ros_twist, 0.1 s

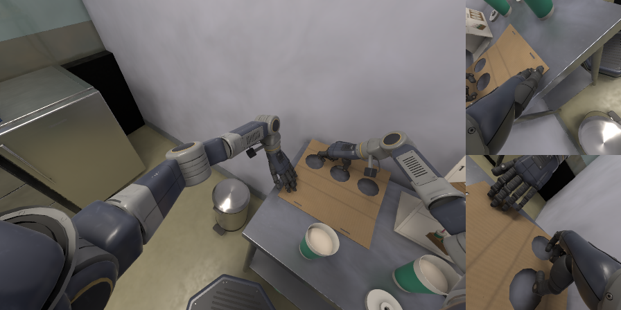R 630 -270 52, 15 -4 -99, 39 92 3, 27, tips 16 18 107, 16 76 108, 7 44 74, -10 40 66, -21 39 60. L 559 -40 12, 15 19 -97, 49 84 24, 31, tips 55 -104 74, 27 -143 97, 4 -156 98, -18 -145 98, -40 -125 83. Base. Camera 107 18 649, 63 14 -77, 21 -98 0

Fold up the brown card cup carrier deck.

right_twist: {linear: {x: 0.011, y: 0.000, z: -0.049}, angular: {x: 0.00, y: 0.00, z: 0.00}}
right_gripper: {position: 0.027}
right_thumb: {thumb_x: 0.000, thumb_y: 0.000, thumb_z: 0.000}
right_index: {index_x: 0.000, index_y: 0.000, index_z: 0.000}
right_middle: {middle_x: 0.000, middle_y: 0.000, middle_z: 0.000}
right_ring: {ring_x: 0.000, ring_y: 0.000, ring_z: 0.000}
right_little: {little_x: 0.000, little_y: 0.000, little_z: 0.000}
left_twist: {linear: {x: 0.000, y: 0.000, z: 0.000}, angular: {x: 0.00, y: 0.00, z: 0.00}}
left_gripper: {position: 0.016}
left_thumb: {thumb_x: 0.000, thumb_y: 0.000, thumb_z: 0.000}
left_index: {index_x: 0.000, index_y: 0.000, index_z: 0.000}
left_middle: {middle_x: 0.003, middle_y: 0.009, middle_z: -0.001}
left_ring: {ring_x: 0.000, ring_y: 0.000, ring_z: 0.000}
left_little: {little_x: 0.000, little_y: 0.000, little_z: 0.000}
cmd_vel: {linear: {x: 0.000, y: 0.000}, angular: {z: 0.00}}
